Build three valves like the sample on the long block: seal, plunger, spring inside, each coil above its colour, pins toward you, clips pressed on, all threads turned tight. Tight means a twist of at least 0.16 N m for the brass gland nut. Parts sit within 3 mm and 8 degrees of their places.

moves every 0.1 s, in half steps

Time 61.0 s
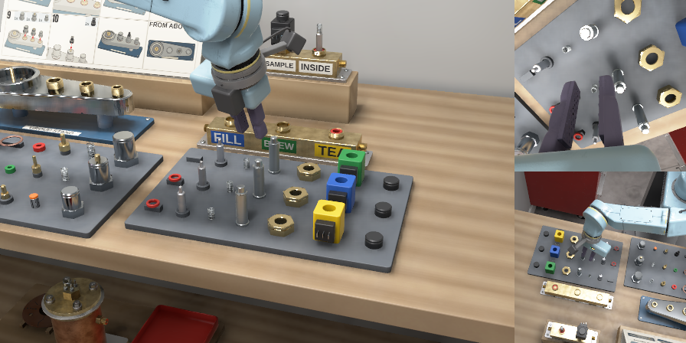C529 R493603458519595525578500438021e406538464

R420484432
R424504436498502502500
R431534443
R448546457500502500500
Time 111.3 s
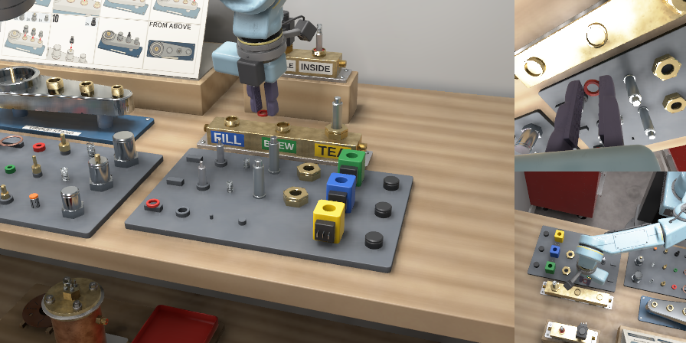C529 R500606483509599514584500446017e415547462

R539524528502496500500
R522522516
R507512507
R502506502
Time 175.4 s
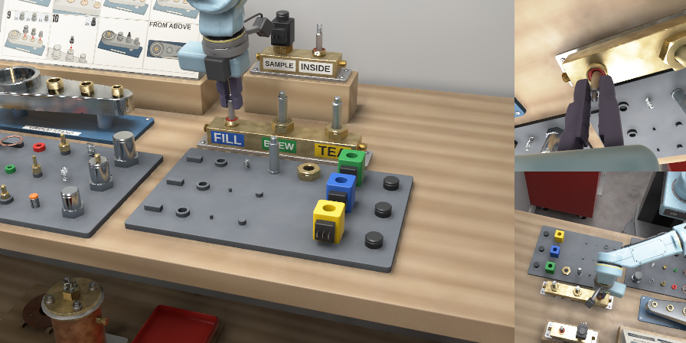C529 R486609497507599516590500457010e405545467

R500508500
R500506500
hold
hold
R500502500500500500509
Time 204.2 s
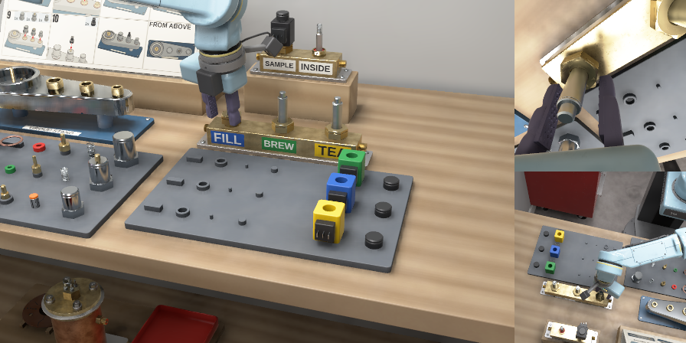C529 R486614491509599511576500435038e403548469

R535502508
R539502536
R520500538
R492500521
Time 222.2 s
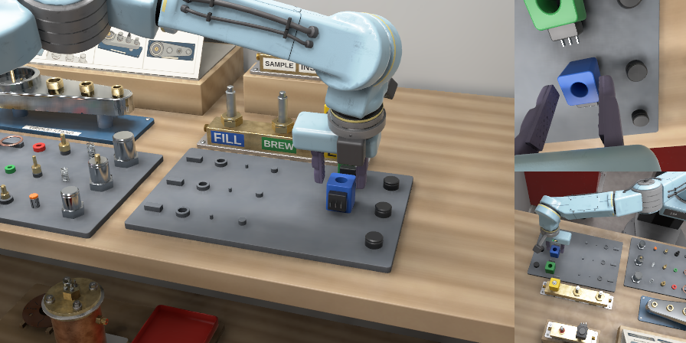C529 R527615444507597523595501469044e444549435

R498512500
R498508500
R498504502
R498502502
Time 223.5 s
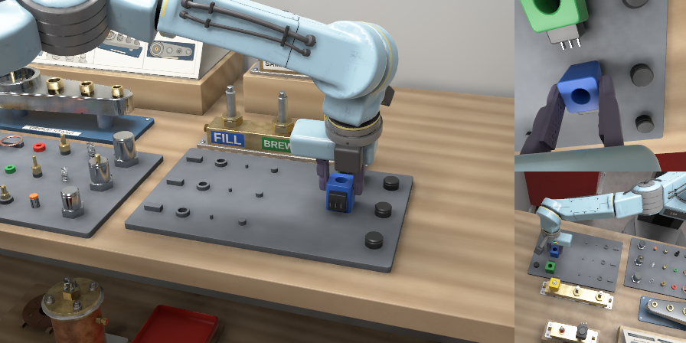C529 R527618444507597523595501469034e444549436

hold
hold
hold
hold
R498490502
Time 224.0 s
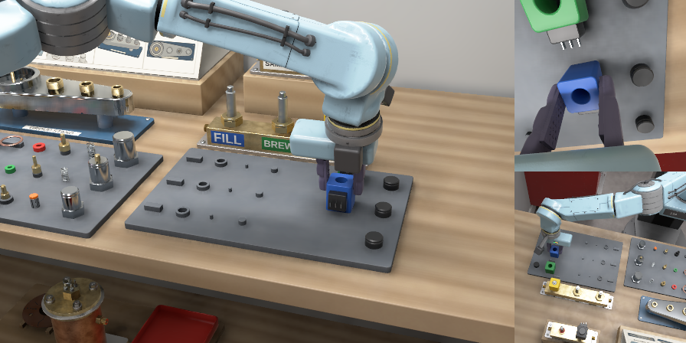C529 R527618444507597523595501469034e444549436

R491478507
R475468526
R459464546
R446464561e445468549
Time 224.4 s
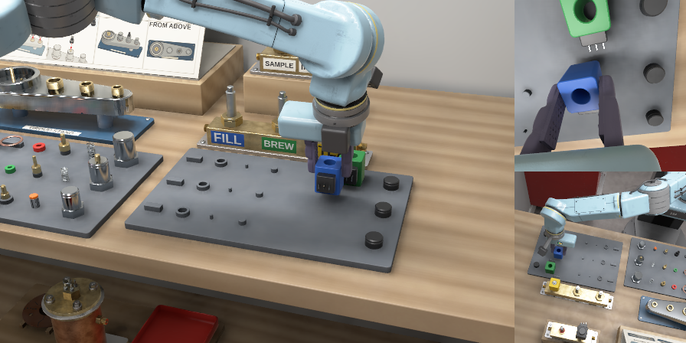C529 R522612450507597523595500469034e439544440

R439464568e438470552
R436466572
R437466570
R437466568500502500500
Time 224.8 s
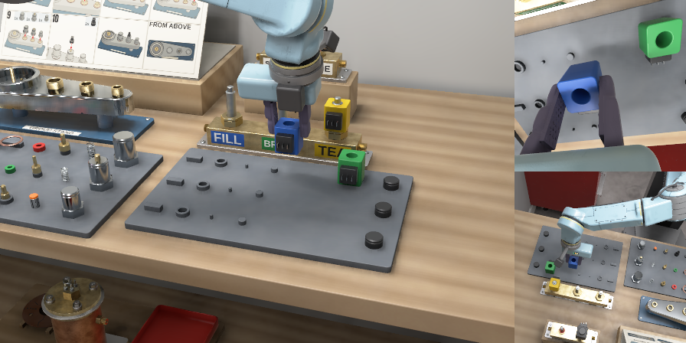C529 R509604465507597523595500469034e425537451

R437466568
R439464570
R439466570
R443470563
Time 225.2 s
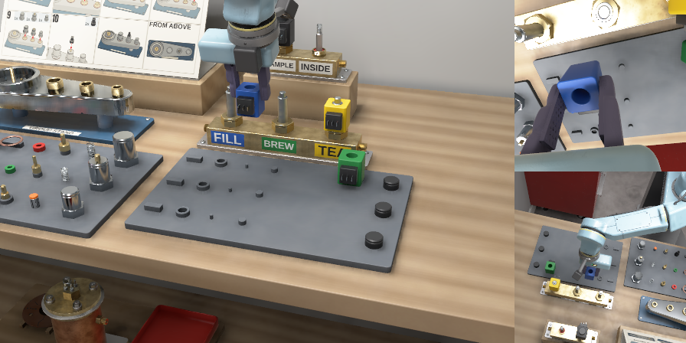C529 R495597480507597523595500468034e412532458

R448472555e452490521
R462480542e466498517
R477488526
R491494511
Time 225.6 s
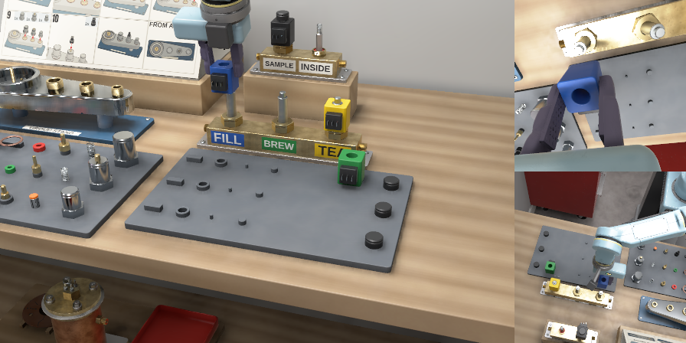C529 R487593490507597523595500468034e404530462

hold
hold
hold
R505502513
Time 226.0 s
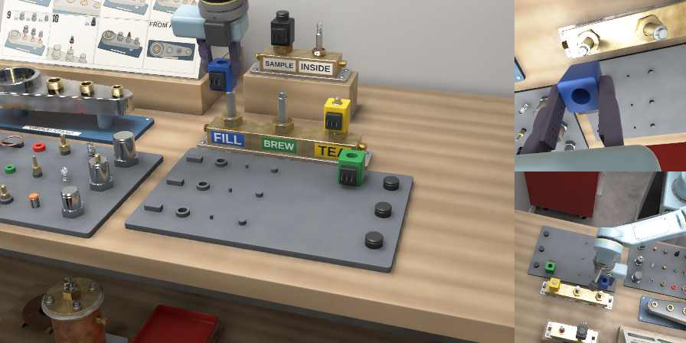C529 R486592490507597523595500468034e404530462

R508506523
R510508525
R508506521
R504504517500500500500
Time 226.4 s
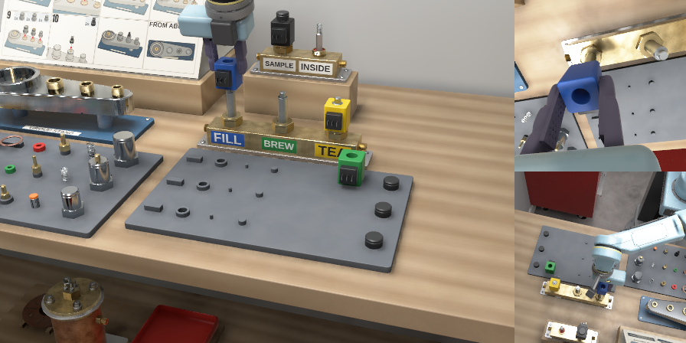C529 R488594495507597523595500468034e407534462

R503508510
R502510504
R502512500
R500512500
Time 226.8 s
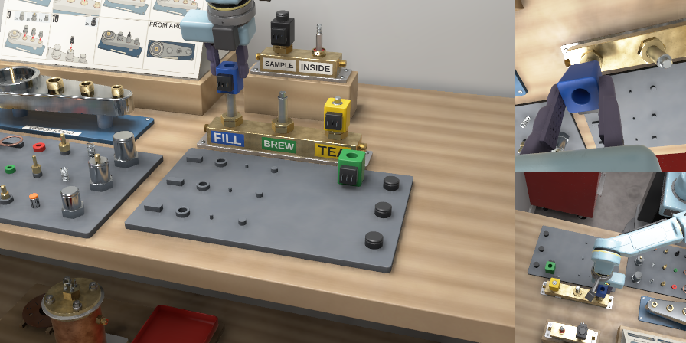C529 R489596496507597522595500468034e407536462

R500516500
R498524500
R500530500
R500532500
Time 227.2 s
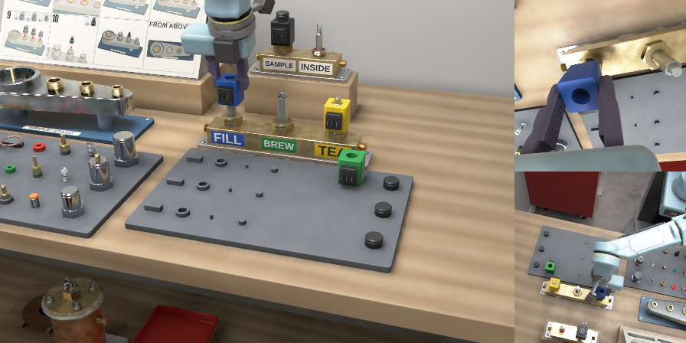C529 R489602496507597522595500468034e407538463

R500530500
R500524500
R500516500
R500510498
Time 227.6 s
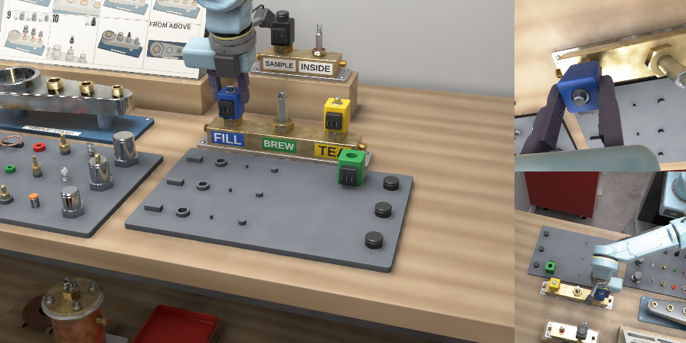C529 R489607496507597522595500468034e408541464

R500504498
R500502500
R500502500
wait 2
R500502500498500500510
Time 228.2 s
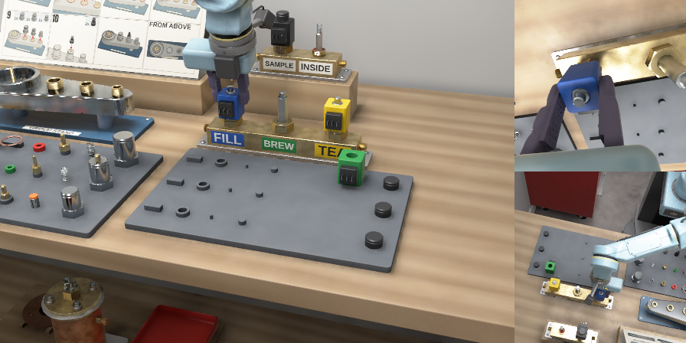C529 R489607496507597523595501468034e408541464

R500500500
R504496498500500500500
R506492497
R501488488
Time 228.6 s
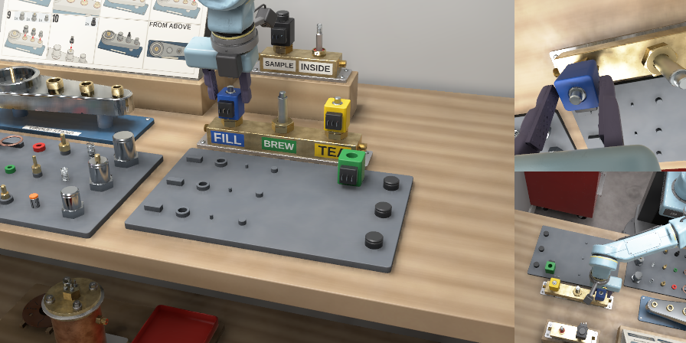C529 R490606496507597522595500468044e409541464

R494484479
R495474471
R503470468
R528484465e519494488
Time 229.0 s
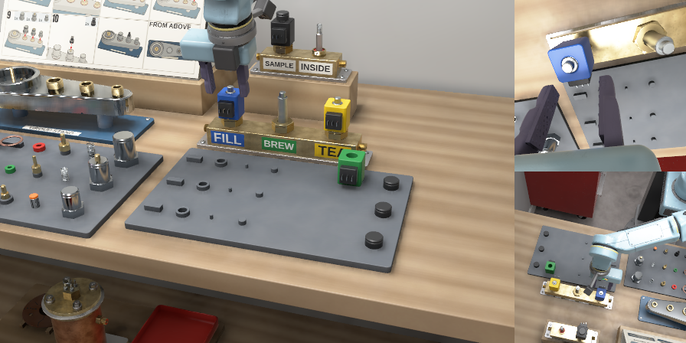C529 R489600489507597523595500468044e407535462

R554502461e546514481
R573516455502500500500e567524471
R579518450
R582520448
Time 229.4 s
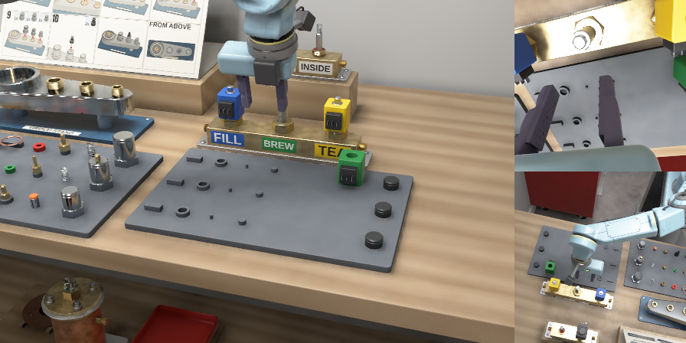C529 R505604479507597523595501468044e420540456

R581522450502498498500
R582522448504498498500
R581520450
R579520450
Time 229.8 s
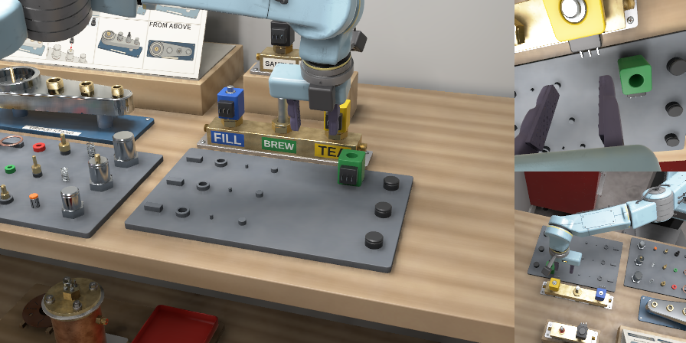C529 R523608468507597525595501469044e437548444

R573520455502500500500
R554514465
R534508477502500498500
R515502493
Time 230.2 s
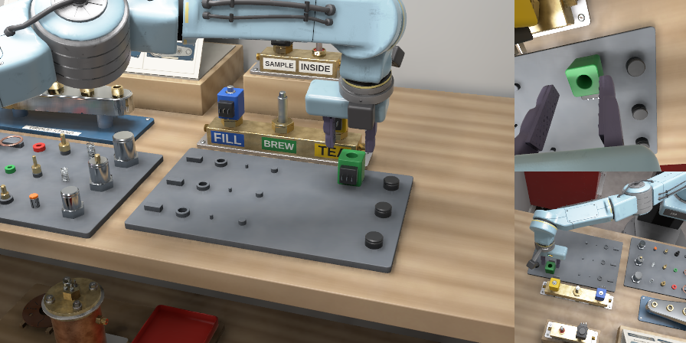C529 R533611461508596526595501468044e449557430

R504502498
hold
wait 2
R500500500
R500506500
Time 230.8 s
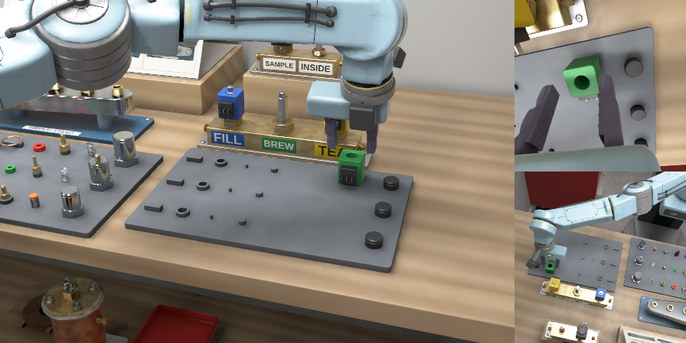C529 R533611461508596526595501469044e450557430

R500514500
R500522500
R500522500
R498520500
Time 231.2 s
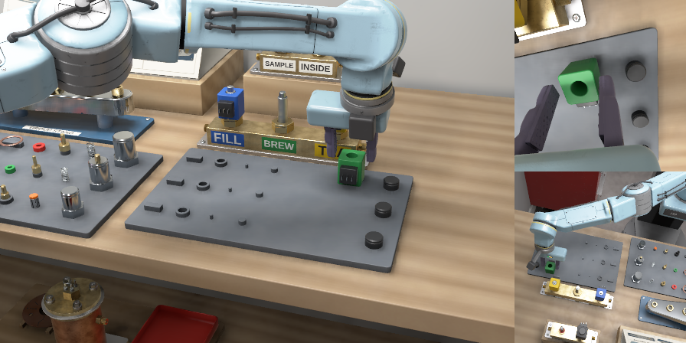C529 R533615461508596526595501469044e450559430

R498514502
R498510502
R498508500
R496504502
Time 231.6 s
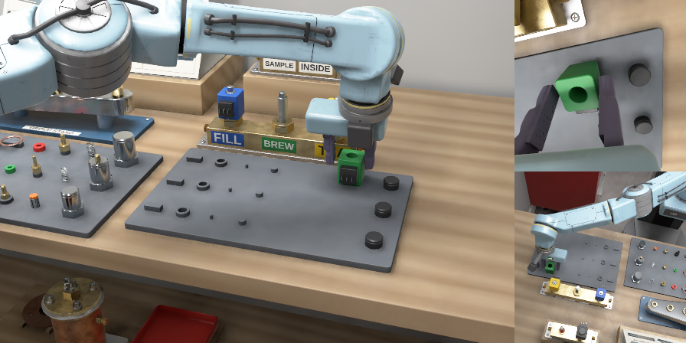C529 R533617461508596526595501469044e449560431

hold
R498500500
hold
R500500500500500500485
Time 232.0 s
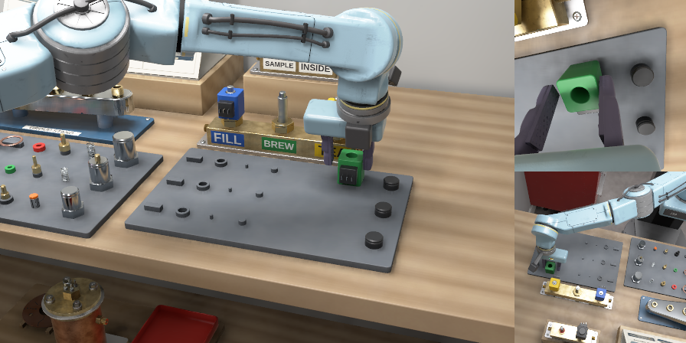C529 R532618461508596526595501469044e449559432

hold
hold
hold
hold
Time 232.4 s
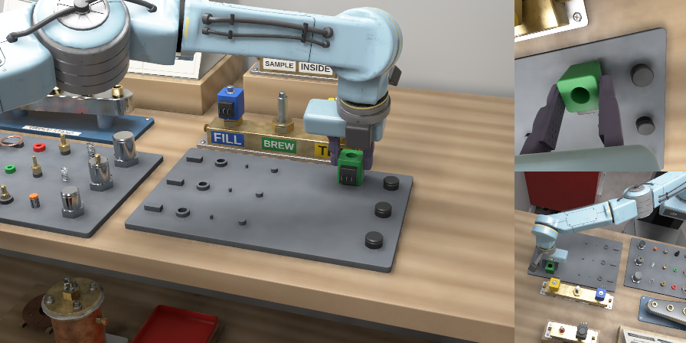C529 R532618461508596526595501469034e449559432

hold
hold
R500500500500500500490
hold
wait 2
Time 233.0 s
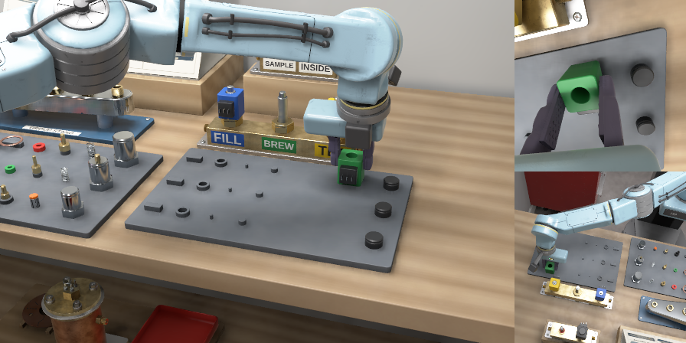C529 R532618461508596526595501469034e449559432

hold
R500486500
R500470500
R494446503
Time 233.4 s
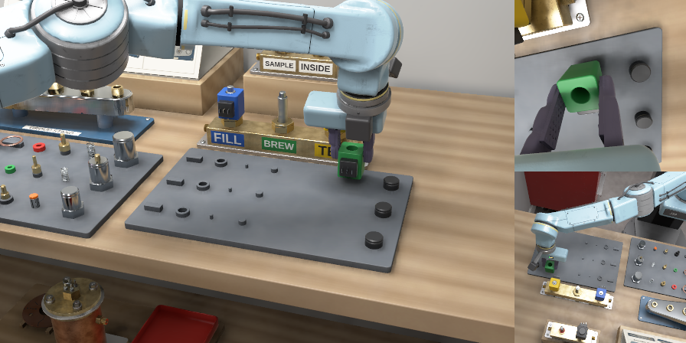C529 R532613461508596526595501469034e449558432

R485428511e484460515
R465424531
R447436547
R432442557
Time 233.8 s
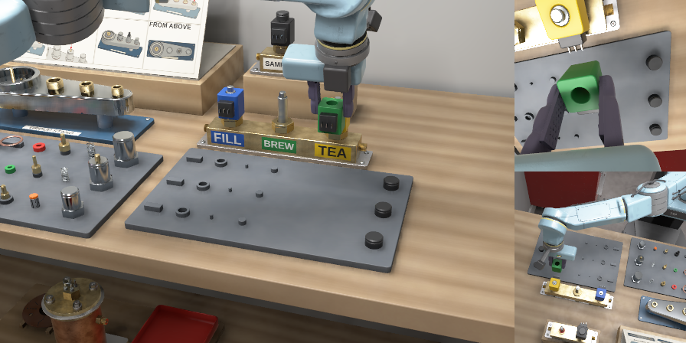C529 R523598469508596526595501469034e441547439

R428450559500502500500
R432462557
R436472554
R454490540
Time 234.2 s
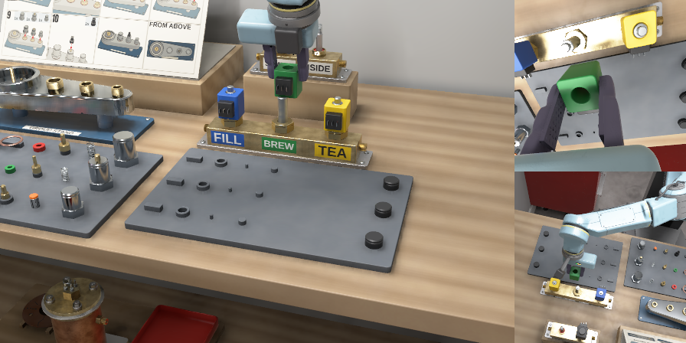C529 R511591480509596526595500468034e427537450

R471506525e474502523
R489508511
R496502504
hold
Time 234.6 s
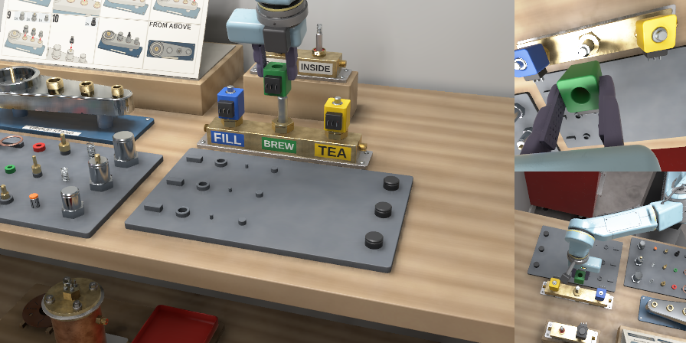C529 R507592483508596526595500468034e423537453

hold
R503504512502500500500
R508506523
R509508527502500500500
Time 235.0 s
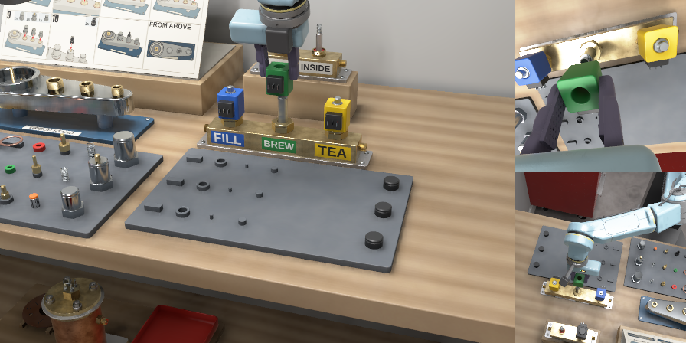C529 R508593486508596527595501468034e424539453

R506506523
R505506515
R503508508
R502508502
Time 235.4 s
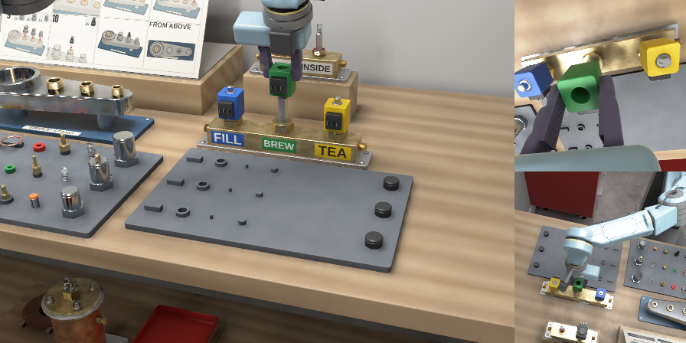C529 R509595489508596527595501468034e427542452

R500510502
R500514500
R500516500
R500522500
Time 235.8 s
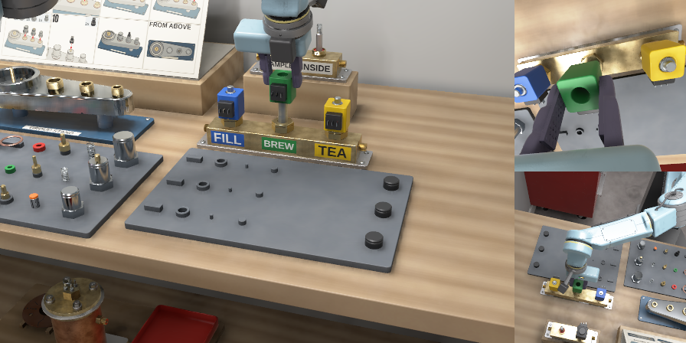C529 R509598490508596528595501468034e427543453

R500530500
R500534500
R500530500
R500522500
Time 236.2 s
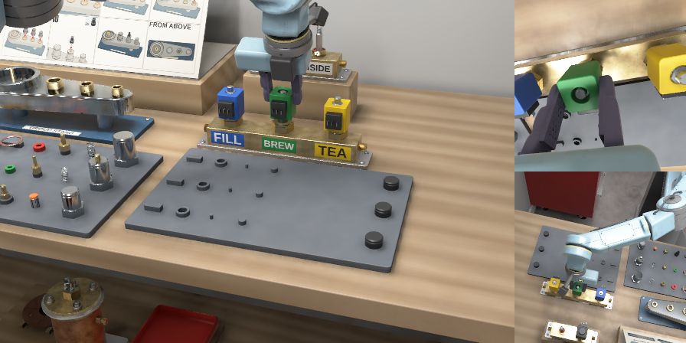C529 R509604490508596527595501468034e427546454

R500516500
R500510500
R500506500
hold
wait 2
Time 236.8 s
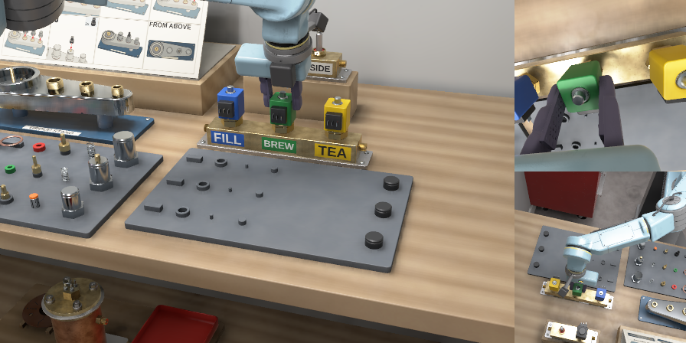C529 R509607490508596527595501468034e427547454

R500500500500500500510
hold
hold
hold
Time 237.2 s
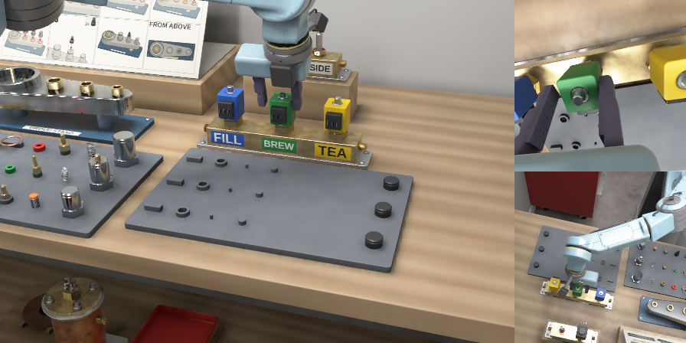C529 R509607490508596527595501468044e427547454

hold
R504498498
R507494495
R502494484
R493492473
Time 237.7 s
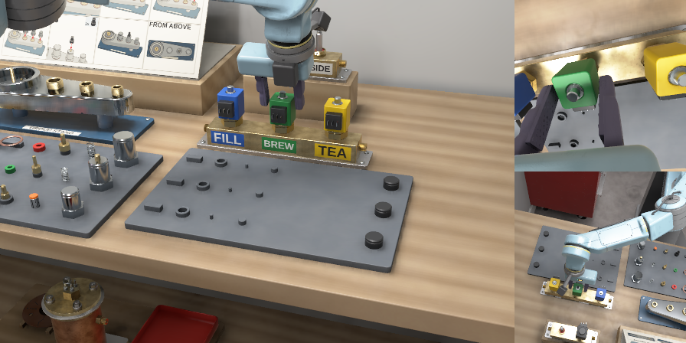C529 R510606488508596527595501468044e427546453

R486484460
R487478448500502500488e478464504
R502488442500506500500
R523502436500508500500
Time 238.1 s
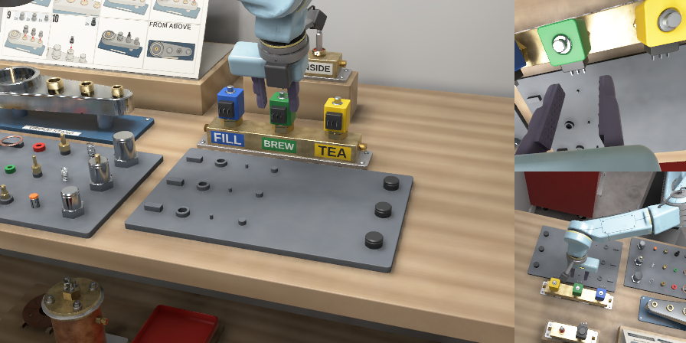C529 R508603478509596528594501466032e423540454

R538514423500512500500
R541520414500514500500
R541526412500516500500
R543526408500518500500
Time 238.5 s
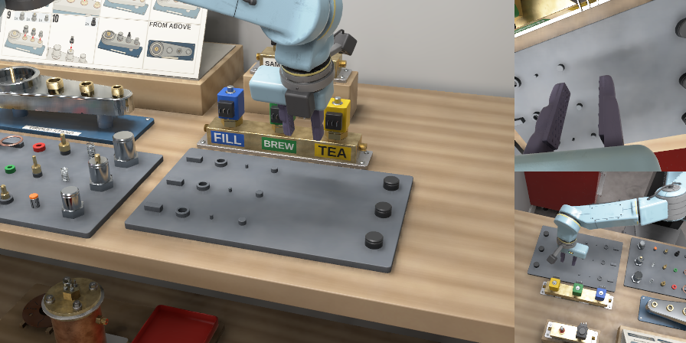C529 R516607460512596527590501457032e430540448

R543524410502518500500
R541526408500518500500
R541526410500518498500
R541524412500518498500e540524464
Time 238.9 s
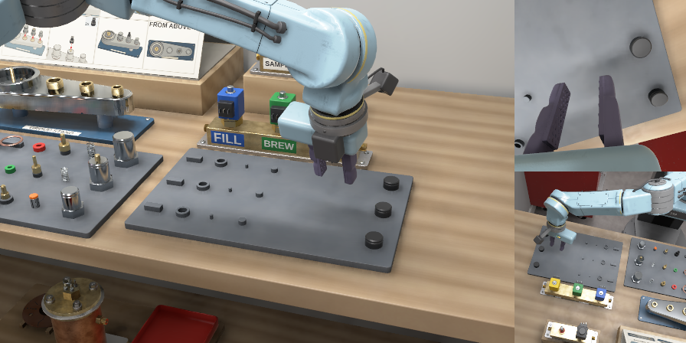C529 R525612440516595525583501445032e439543440

R541522412500514500500e540528460
R538522417500512500500
R528518439500508500500
R516512463500504500500
